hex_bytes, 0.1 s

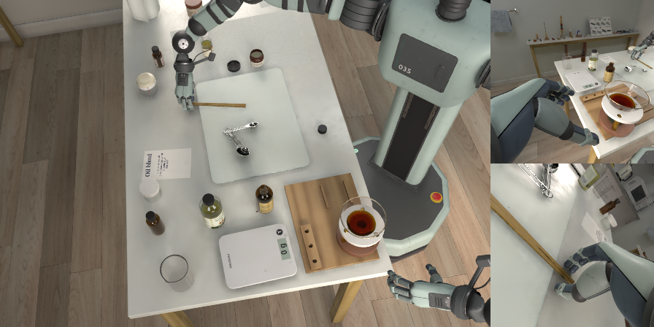R -261 1183 944, -1 100 0, -13 0 -99, 28, tips 12 18 104, 20 58 106, 5 58 105, -8 34 55. L 289 998 308, -14 68 72, 98 0 19, 72, tips 13 3 105, 18 -82 105, 3 -82 106, -10 -82 102. Base. Camera 1196, -6 86 51, 100 7 0

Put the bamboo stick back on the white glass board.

8008037BD800800800B248008008008077F480080080080080080080080080080080080080019E800800800800800800800800800800800800800800800
